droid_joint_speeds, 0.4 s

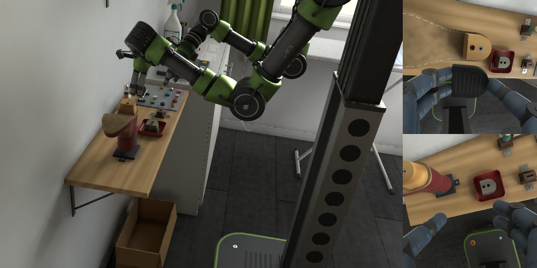R joints -3 -7 121 43 -81 104, 500 -110 1052, 38 10 -92, -17 -97 -18, 60, tips 0 -39 146, 12 37 146, -12 38 147. L joints -8 17 99 48 -95 109, 576 43 1071, 13 -18 -98, -1 -98 18, 41, tips 0 29 144, 12 -28 146, -12 -28 146. Torso joints 772. Camera 279 1272 1674, 5 -86 -52, -99 -12 10

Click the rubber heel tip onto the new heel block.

[0.00, -0.01, 0.02, 0.00, 0.00, 0.00, 0.52, 0.000, 0.000, 0.000, 0.000, 0.000, 0.000, 0.000, 0.000, 0.000, -0.19, 0.35, -0.67, -0.36, 0.02, -0.02, 0.79, 0.000, 0.000, 0.000, 0.000, 0.000, 0.000, 0.000, 0.000, 0.000, 0.000]
